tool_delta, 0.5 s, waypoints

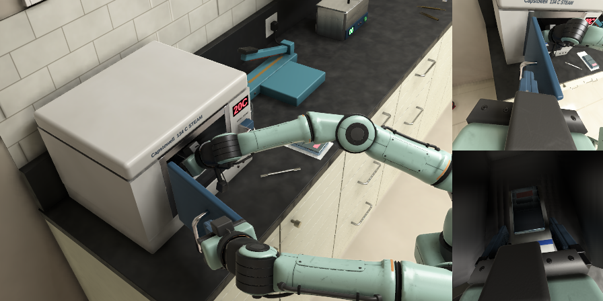R -191 865 913, -60 65 46, 60 0 80, 87. L -88 718 572, -39 50 77, 89 0 45, 0. Camera 1871, -5 67 74, 100 8 0

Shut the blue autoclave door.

R434515375500499500500 L500500500
